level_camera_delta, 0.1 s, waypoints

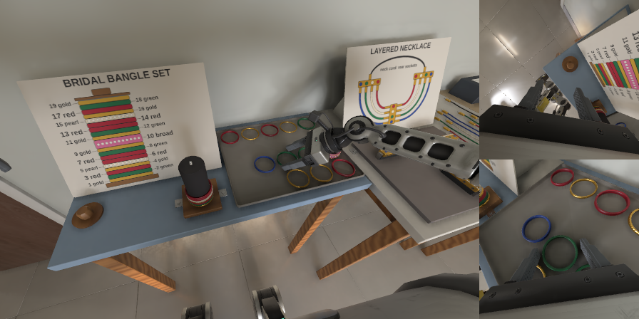R 158 432 398, -67 70 22, 32 0 95, 79. L -410 225 162, 0 100 0, 56 0 83, 60. Base. Head -11 48. Camera 452, 0 75 67, 100 0 0

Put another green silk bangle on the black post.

R500499500 L500500500 B500500500 E497499
